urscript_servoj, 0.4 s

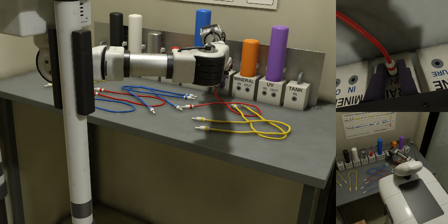R joints 63 88 -87 91 74 -69 30, 873 -162 47, 46 0 -89, -1 100 -1, 21. Torso joints 593. Base. Camera -470 -717 479, 81 46 -36, 51 -86 4
servoj([1.0908, 1.5433, -1.5146, 1.5942, 1.3000, -1.2089, 0.5314])
rq_move(207)
set_torso([0.593])
set_base([0.000, 0.000, 0.0000])

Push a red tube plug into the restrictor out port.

servoj([1.1026, 1.5462, -1.5065, 1.6062, 1.3104, -1.2118, 0.5131])
rq_move(196)
set_base([0.000, 0.000, -0.0001])
